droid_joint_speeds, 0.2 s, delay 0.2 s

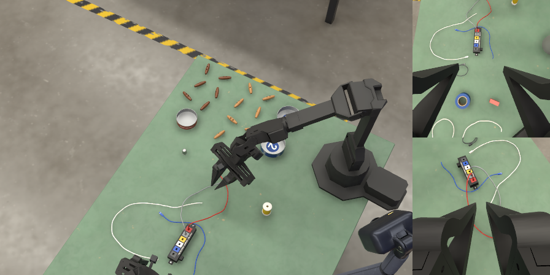R joints 41 -2 118 30 34 127, 346 -144 137, 22 56 -80, 95 -30 5, 14. L joints 36 -10 107 26 62 122, 319 186 226, 7 -52 -85, -100 -8 -4, 66. Camera -81 549 1842, 28 -41 -87, -84 -55 0

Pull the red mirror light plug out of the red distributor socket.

[0.02, 0.61, -0.44, 0.45, 0.16, -0.86, 0.78, 0.00, 0.00, 0.00, 0.00, 0.00, 0.00, 0.00]
